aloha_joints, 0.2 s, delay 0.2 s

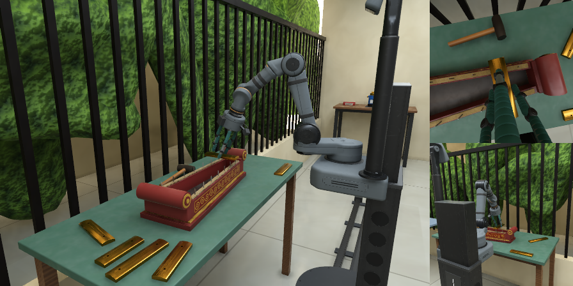R joints -27 13 7 123 -19 33 -19, 581 137 154, 39 1 -92, 49 -85 20, 52. Torso joints 629. Base. Camera -100 1303 526, 50 -83 -24, -86 -52 -1
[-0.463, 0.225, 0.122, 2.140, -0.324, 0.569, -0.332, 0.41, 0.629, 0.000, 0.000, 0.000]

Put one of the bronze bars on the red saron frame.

[-0.466, 0.221, 0.123, 2.135, -0.324, 0.575, -0.335, 0.31, 0.629, 0.000, 0.000, 0.000]
